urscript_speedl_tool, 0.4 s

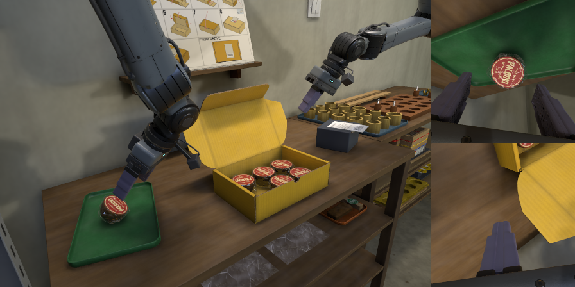R 266 223 834, -54 84 6, -78 -48 -40, 0. L -208 290 532, -59 80 11, -26 -7 -96, 80. Base. Camera 390, -2 36 93, 100 7 0

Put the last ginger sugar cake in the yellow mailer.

speedl(in_tool([0.000, 0.000, 0.000, 0.00, 0.00, 0.00]), a=5) # right
rq_move(255) # right
speedl(in_tool([0.005, 0.009, 0.086, -0.17, -0.15, -0.44]), a=5) # left
rq_move(38) # left
set_base([0.000, 0.000, 0.000])
